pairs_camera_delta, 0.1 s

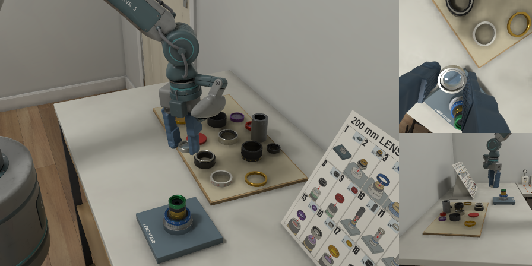R -16 32 1104, 10 87 49, 86 18 -48, 36. Base. Camera 757, 0 -85 -53

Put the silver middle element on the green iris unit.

position x=-8 y=+41 z=-55 rotation rx=-0.7 ry=+0.0 rz=+0.1 grip=-12 | base forward=+0 left=+0 turn_left=+0.0
